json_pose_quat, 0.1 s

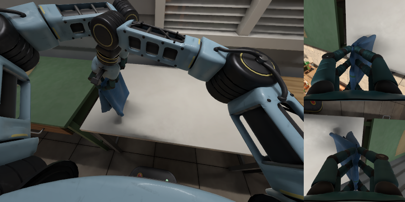R 407 246 292, 6 44 -90, -2 90 44, 1, tips 18 -4 130, 19 14 131, -19 12 131, -19 -6 131. L 537 250 291, 3 44 -90, 3 -90 -44, 1, tips 18 5 130, 19 -12 132, -19 -11 131, -19 8 130. Base. Head 8 52. Camera 129 12 578, 61 8 -79, 14 -99 0
{"right": {"position": [0.407, 0.246, 0.292], "rotation": [0.030, -0.004, 0.974, 0.227], "gripper": 0.001, "thumb": [0.018, -0.004, 0.130], "index": [0.019, 0.014, 0.131], "middle": [-0.019, 0.012, 0.131], "ring": [-0.019, -0.006, 0.131]}, "left": {"position": [0.537, 0.250, 0.291], "rotation": [0.225, -0.974, -0.009, -0.015], "gripper": 0.001, "thumb": [0.018, 0.005, 0.130], "index": [0.019, -0.012, 0.132], "middle": [-0.019, -0.011, 0.131], "ring": [-0.019, 0.008, 0.130]}, "base": [0.000, 0.000, 0.000], "head": [0.139, 0.908]}

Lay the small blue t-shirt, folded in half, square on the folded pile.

{"right": {"position": [0.406, 0.247, 0.292], "gripper": 0.000, "thumb": [0.018, 0.020, 0.115], "index": [0.019, -0.024, 0.106], "middle": [-0.019, -0.026, 0.105], "ring": [-0.019, 0.028, 0.104]}, "left": {"position": [0.536, 0.251, 0.292], "gripper": 0.000, "thumb": [0.018, -0.018, 0.115], "index": [0.019, 0.027, 0.105], "middle": [-0.019, 0.026, 0.105], "ring": [-0.019, -0.027, 0.105]}, "base": [0.003, -0.004, -0.002]}
